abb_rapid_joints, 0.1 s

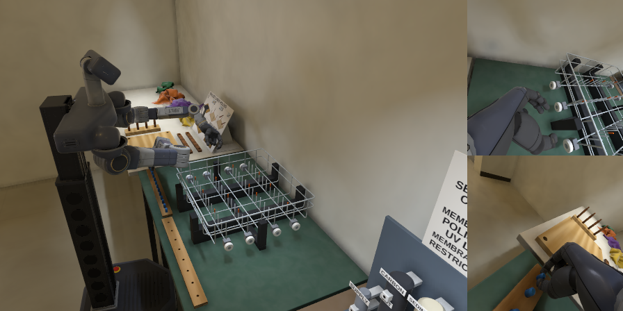R joints -34 71 -97 62 97 -37 -32, 192 325 29, -4 7 -100, -47 88 8, 1, tips 15 35 125, 16 58 126, 6 43 74, -10 40 66, -21 39 60. L joints 69 71 -84 76 113 -62 32, 537 252 171, -16 -87 -47, -90 -6 43, 46, tips 14 -16 124, 23 -77 125, 6 -78 125, -10 -40 66, -22 -39 59. Torso joints 574. Base. Camera 264 -1349 986, 21 85 -48, 97 -23 0
T_ROB_R: MoveAbsJ [-33.5,70.7,-96.6,62.1,97.1,-37.4,-32.1], vmax, fine, tool0;
T_ROB_R: g_MoveTo 0.7;
T_ROB_R: Set_thumb [15.0,35.2,125.0];
T_ROB_R: Set_index [16.0,58.3,126.0];
T_ROB_R: Set_middle [6.4,43.3,74.1];
T_ROB_R: Set_ring [-9.6,40.1,65.8];
T_ROB_R: Set_little [-21.4,39.2,59.6];
T_ROB_L: MoveAbsJ [68.7,70.6,-83.6,76.3,113.1,-62.2,31.9], vmax, fine, tool0;
T_ROB_L: g_MoveTo 46.2;
T_ROB_L: Set_thumb [14.4,-16.0,124.1];
T_ROB_L: Set_index [23.4,-76.8,125.1];
T_ROB_L: Set_middle [5.9,-77.6,125.2];
T_ROB_L: Set_ring [-10.0,-40.4,65.6];
T_ROB_L: Set_little [-21.8,-39.4,59.1];
Set_torso [574.2];
Set_base [0.0,0.0,0.0];

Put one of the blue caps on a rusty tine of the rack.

T_ROB_R: g_MoveTo 0.0;
T_ROB_R: Set_thumb [16.0,43.2,122.0];
T_ROB_R: Set_index [17.0,51.3,123.0];
T_ROB_R: Set_middle [6.4,43.3,71.1];
T_ROB_R: Set_ring [-9.5,40.1,63.8];
T_ROB_R: Set_little [-21.4,39.1,57.6];
T_ROB_L: g_MoveTo 46.1;
T_ROB_L: Set_thumb [14.5,-15.7,124.1];
T_ROB_L: Set_index [23.4,-76.9,125.1];
T_ROB_L: Set_middle [5.9,-77.6,125.1];
T_ROB_L: Set_ring [-10.0,-40.4,65.8];
T_ROB_L: Set_little [-21.6,-39.4,59.1];
Set_base [0.0,-0.2,0.0];
